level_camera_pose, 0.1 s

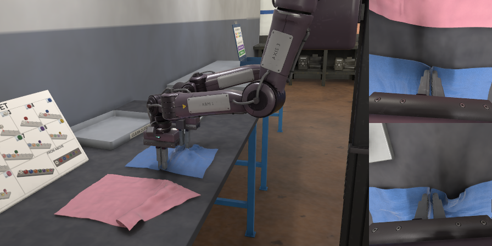R -13 465 1302, 0 100 0, 93 0 -37, 9. L -87 466 1118, -1 100 0, -93 -1 37, 4. Base. Camera 1280, -1 28 96, 100 3 0
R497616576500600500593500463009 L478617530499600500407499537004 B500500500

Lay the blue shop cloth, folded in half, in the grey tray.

R497615575500600500593500463005 L478615529500600500407500537006
